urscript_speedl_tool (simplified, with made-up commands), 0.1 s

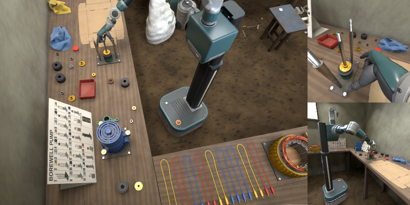R -300 1141 978, 12 86 -49, -97 1 -22, 70, tips 16 -10 123, 15 105 124, 6 43 74, -10 41 66, -21 39 59. Base. Camera 2036, 2 90 43, 100 -3 0

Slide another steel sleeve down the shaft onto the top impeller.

speedl(in_tool([0.000, 0.000, 0.000, 0.00, 0.00, 0.00]), a=5)
rq_move(65)
set_thumb([0.000, 0.000, 0.000])
set_index([0.000, 0.000, 0.000])
set_middle([0.000, 0.000, 0.000])
set_ring([0.000, 0.000, 0.000])
set_little([0.000, 0.000, 0.000])
set_base([0.000, 0.000, 0.00])
